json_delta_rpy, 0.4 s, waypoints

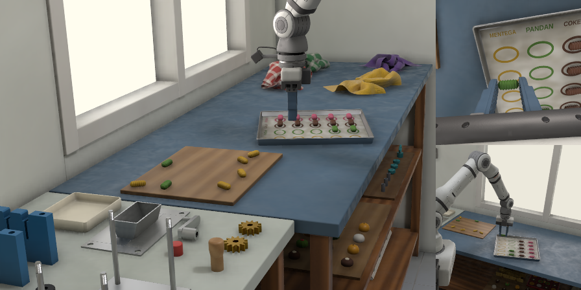R 437 -408 69, 0 1 -100, -15 -99 -1, 31. Base. Camera 609 1238 490, 1 -96 -29, -100 0 -5

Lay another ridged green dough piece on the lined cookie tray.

{"arm": {"position": {"x": -60.0, "y": -52.4, "z": -23.3}, "rotation": {"roll": -0.3, "pitch": 0.1, "yaw": 2.8}}, "base": {"forward": -0.1, "left": 0.0, "turn_left": 0.0}}
